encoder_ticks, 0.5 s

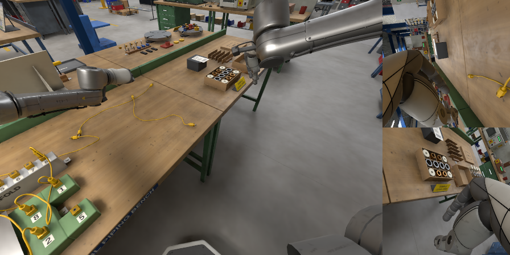R joints 119 76 -116 124 67 -72 78, 631 -327 252, -5 -31 -95, 99 -15 0, 16, tips 15 28 134, 17 73 135, 7 47 80, -11 43 71. L joints 79 53 -95 74 13 -8 21, 897 219 138, 81 22 -54, -27 96 -2, 15, tips 15 -28 134, 16 -73 135, 7 -47 80, -11 -43 71. Torso joints 686. Base. Head -9 46. Camera 136 -13 535, 69 -10 -72, -15 -99 0
3398,2911,724,3461,2809,1231,2932,16,15,28,134,17,73,135,7,47,80,-11,43,71,2941,2646,970,2893,2195,1954,2284,15,15,-28,134,16,-73,135,7,-47,80,-11,-43,71,686,0,0,2048,1949,2570

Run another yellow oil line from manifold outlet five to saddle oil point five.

3399,2911,725,3461,2811,1231,2931,16,15,28,134,16,73,135,6,47,80,-11,44,71,2859,2555,1033,2727,2165,2055,2211,15,15,-28,134,16,-73,135,7,-47,80,-11,-43,71,686,0,0,2048,1949,2570
